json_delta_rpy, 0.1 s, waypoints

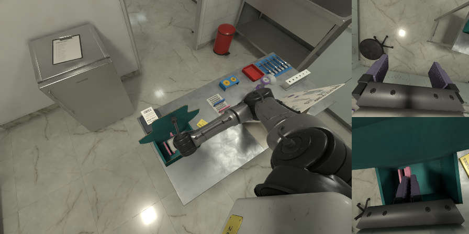R 370 -276 125, 48 -21 -85, -40 -92 0, 7. L 321 452 507, 23 -14 -96, -31 -95 6, 94. Base. Head -54 62. Camera 198 -52 875, 28 -38 -88, -81 -59 0

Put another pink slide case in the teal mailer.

{"right": {"position": {"x": 3.2, "y": 0.1, "z": -63.6}, "rotation": {"roll": 0.2, "pitch": 0.1, "yaw": -0.6}, "grip": 0.00}, "left": {"position": {"x": 0.0, "y": 0.1, "z": 0.0}}, "base": {"forward": -0.1, "left": -0.2, "turn_left": 0.0}, "head": {"pan": 0.9, "tilt": -0.1}}
